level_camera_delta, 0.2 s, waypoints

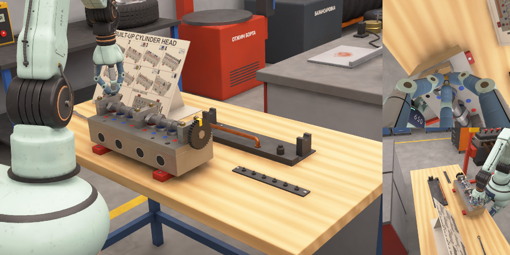R -281 489 1542, 0 100 1, 98 1 -20, 9, tips 0 -12 147, 12 6 146, -11 6 146. Base. Camera 655, -2 38 92, 100 6 0

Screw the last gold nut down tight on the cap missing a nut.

R500500500499559500491t500504498i496498498m504498498 B500500500
